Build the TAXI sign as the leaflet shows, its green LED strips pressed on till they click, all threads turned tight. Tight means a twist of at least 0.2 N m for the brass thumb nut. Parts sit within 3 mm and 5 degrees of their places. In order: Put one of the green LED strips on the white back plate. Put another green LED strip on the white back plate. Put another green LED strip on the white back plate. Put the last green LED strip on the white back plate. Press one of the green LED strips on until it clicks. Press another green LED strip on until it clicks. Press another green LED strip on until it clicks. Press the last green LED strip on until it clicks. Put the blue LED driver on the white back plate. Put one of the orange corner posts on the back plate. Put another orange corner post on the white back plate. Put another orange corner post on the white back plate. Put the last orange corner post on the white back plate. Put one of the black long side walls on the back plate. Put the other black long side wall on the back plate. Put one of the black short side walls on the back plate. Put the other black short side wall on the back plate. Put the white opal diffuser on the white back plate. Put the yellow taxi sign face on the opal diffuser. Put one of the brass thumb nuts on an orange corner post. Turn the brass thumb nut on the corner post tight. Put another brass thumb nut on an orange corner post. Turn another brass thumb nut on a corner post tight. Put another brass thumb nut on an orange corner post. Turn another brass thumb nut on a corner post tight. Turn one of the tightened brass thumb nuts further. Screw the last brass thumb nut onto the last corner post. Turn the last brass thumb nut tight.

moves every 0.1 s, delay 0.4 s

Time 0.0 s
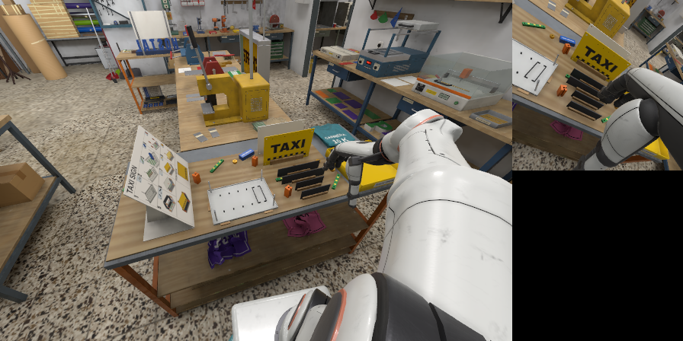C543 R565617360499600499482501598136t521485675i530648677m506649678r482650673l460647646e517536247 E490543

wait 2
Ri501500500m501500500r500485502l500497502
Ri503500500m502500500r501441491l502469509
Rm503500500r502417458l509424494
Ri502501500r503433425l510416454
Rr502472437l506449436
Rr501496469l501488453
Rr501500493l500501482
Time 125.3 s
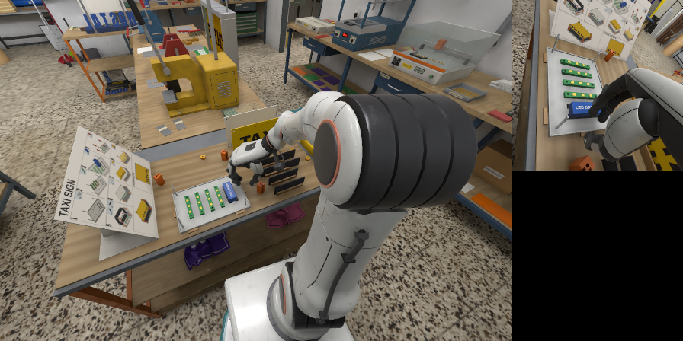C548 R489652370497600499402498521031t522541676i534594678m509593677r486557593l470555584e527532283 E483548

R516507504501515498500
R510512502500511499500
R505513501500507499500
R502507500
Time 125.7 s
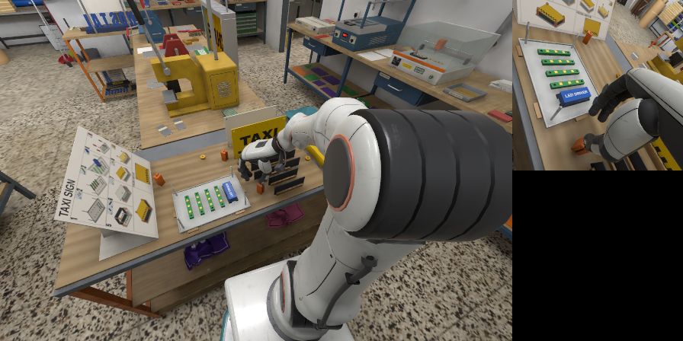C548 R497650373498600498412499547034t521539676i534594678m509594677r486557594l470555585e527531276 E483548

hold
hold
hold
hold
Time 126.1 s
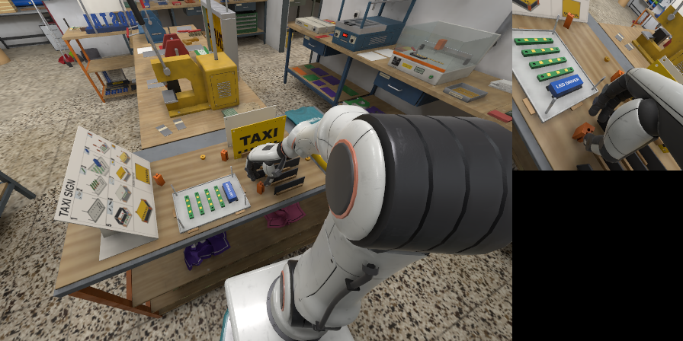C548 R502655374499600498422500562034t521539676i534594678m509594677r486557594l470555585e527531274 E483548

hold
R500500500
hold
R500500500
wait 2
R500510500
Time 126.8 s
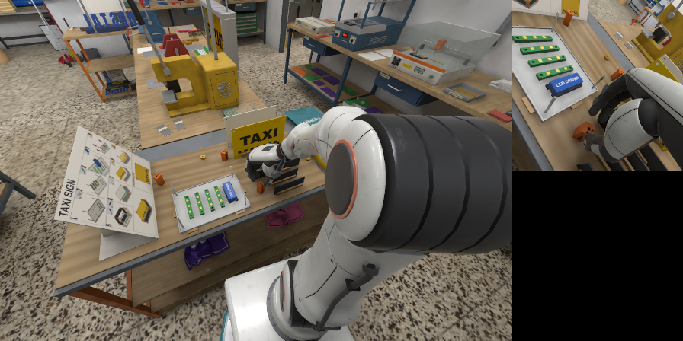C548 R502655374500600499422501562034t521539676i534594678m509594677r486557594l470555585e527531274 E483548

R501519500
R501519499
R501513499
R500506499
R500501500
hold
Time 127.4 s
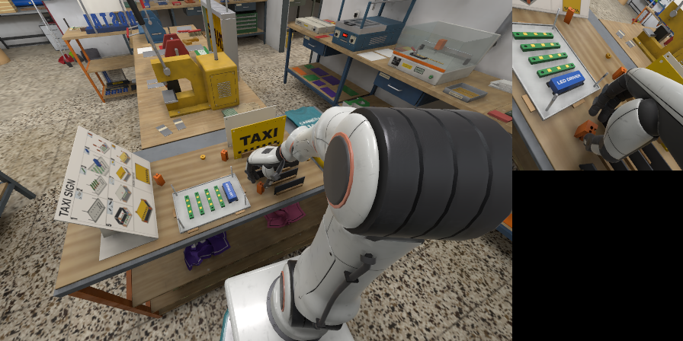C548 R502660374500600499422501562034t521539676i534594678m509594677r486557594l470555585e527531278 E483548

hold
Rt500504500i500496500m500496500
hold
Ri500496500m500496500
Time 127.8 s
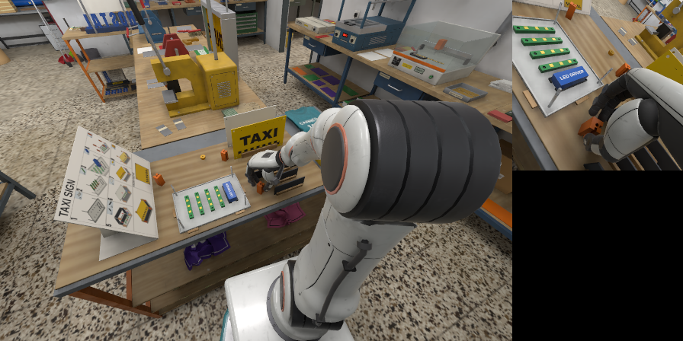C548 R502663374500600499422501562034t521539676i534594678m509594677r486557594l470555585e527531280 E483548

Rt500503500i500496500m500496500
Ri500496500m500496500
Rt500503500i500496500m500496500
Rt500499500i500495500m500501500
Rt500501500i500499500m499500500
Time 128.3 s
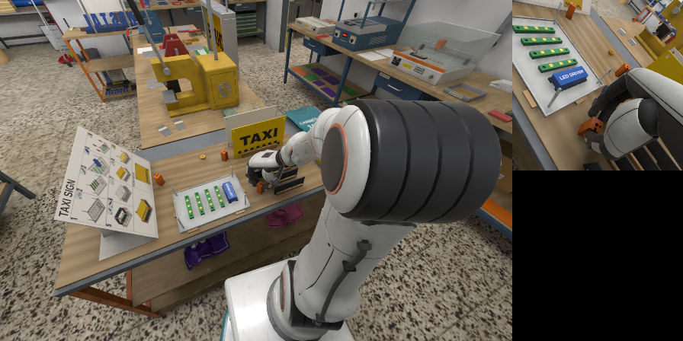C548 R502663374500600499422500562026t521543676i534590678m509590677r486557594l470555585e527531280 E483548

Rt501507498i499499499m500498499r500500497l501500498
Rt501513497i499497498m500495498r500500496l501501496
Rt501512497i499495498m500495498r500500496
Rm500494498r500500496l501501496
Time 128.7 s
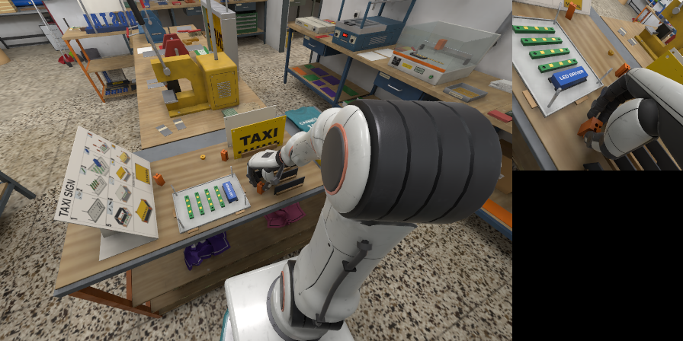C548 R502663374500600499422500562022t521543677i534585678m509587678r486557594l470555585e527531280 E483548

Rr500500496l501501496
Rr500500496
Rr500501496l500501497
R499492499r500501496l500500497
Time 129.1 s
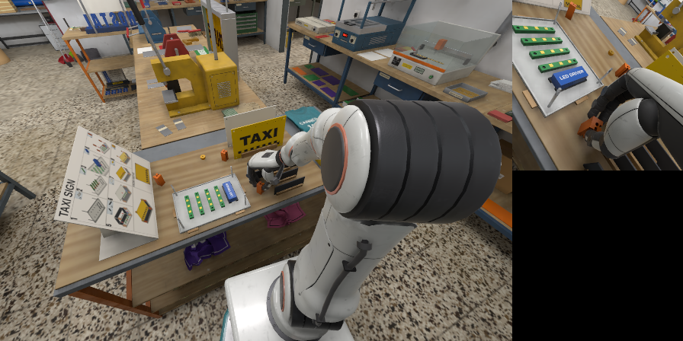C548 R502663374500600499422500562019t521546676i534586678m509587677r486557590l470556581e527531280 E483548

R497479499500499500500r499501496l500501497
R487470498501495500500
R473467496500490500500r499502498l500501498
R460473493499486500500
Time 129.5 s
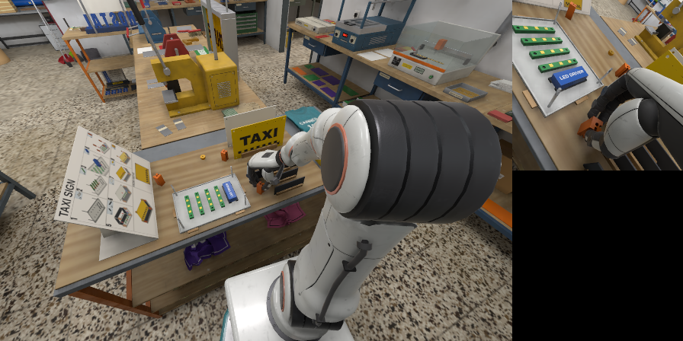C548 R502663374500600499422501562019t521546676i534586678m509587677r486557585l470558577e527531280 E483548

R453482493499484501500
R449488492500483501500r500502498l500501499
R449491490500482501500
R450491486499482502500
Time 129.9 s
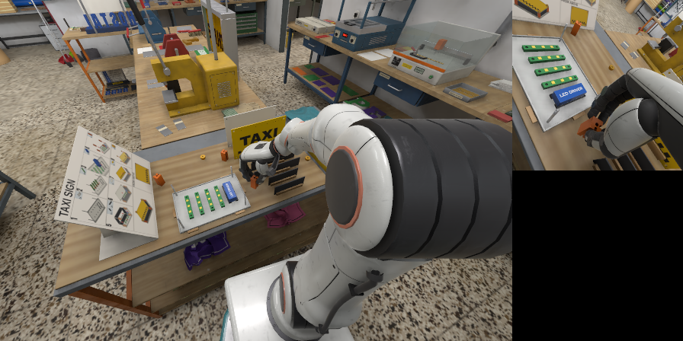C548 R494651373500600500416500554019t521546676i534586678m509587677r486559581l469559574e527531273 E483548

R453491483499482502500
R456490479500482502500
R457490474500481502500
R461490470499481502500
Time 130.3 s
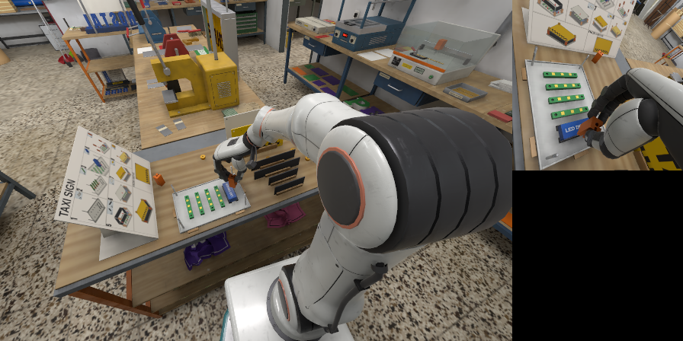C548 R472645369501600499405501530019t521546676i534586678m509587677r486561579l469560572e526531276 E483548

R464491465499482502500
R467491462499482502500
R469491459499482502500
R471493460499483502500
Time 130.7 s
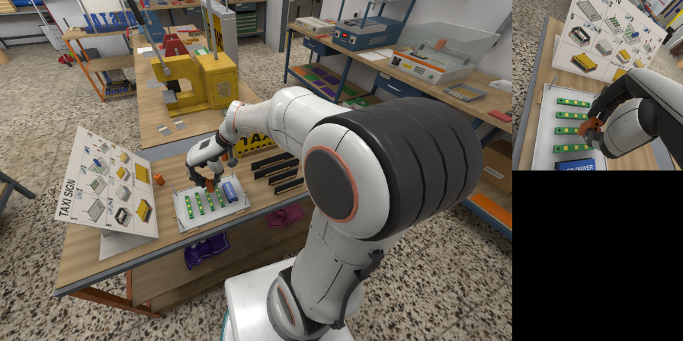C548 R453641359501600499400501502019t521546676i534586678m509587677r486561579l469560572e524531279 E483548

R474497464499484501500
R480504472499487501500
R487512482498492501500
R494512490
